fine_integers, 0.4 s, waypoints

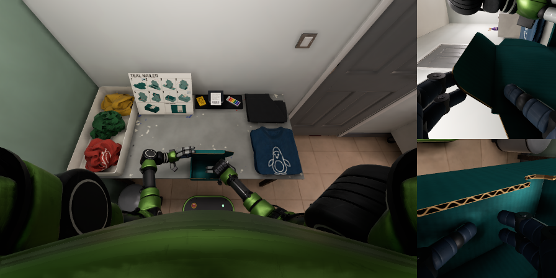R 337 -17 28, 19 49 -85, -6 87 48, 24, tips 0 -20 145, 12 21 147, -12 21 146. L 397 85 202, 22 -97 9, 9 -7 -99, 44, tips 0 29 145, 12 -35 147, -12 -30 147. Base. Head 0 65. Camera 90 0 1022, 43 0 -90, 0 -100 0
33704,-1719,2842,-151,28432,7452,2409,0,-2017,14511,1151,2100,14691,-1152,2104,14646,39741,8518,20154,-1452,19790,-21506,4447,0,2883,14492,1151,-3499,14736,-1152,-3048,14663,0,0,0,15,11305

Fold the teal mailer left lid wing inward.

33520,-1938,2275,-134,28479,7459,4395,0,-3996,14798,1152,2147,14765,-1151,2101,14662,38673,9537,17349,-1620,13390,-20565,4478,0,3283,14592,1151,-2597,14547,-1151,-3077,14626,21,17,3,12,11282
